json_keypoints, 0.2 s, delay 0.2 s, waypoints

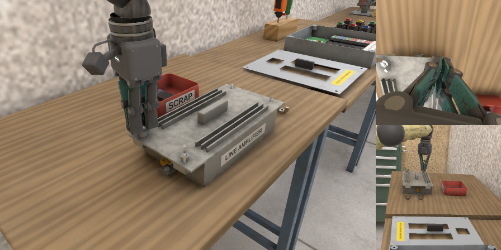R 763 -85 91, 0 0 -100, 90 -43 0, 3. Camera 466 253 352, 44 -73 -52, -86 -51 -1
{"arm": {"points": [763.3, -85.1, 210.7, 753.1, -80.1, 90.7, 773.8, -90.0, 90.8]}}

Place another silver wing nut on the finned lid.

{"arm": {"points": [763.8, -84.3, 208.8, 761.0, -74.8, 88.8, 766.7, -94.0, 88.8]}}
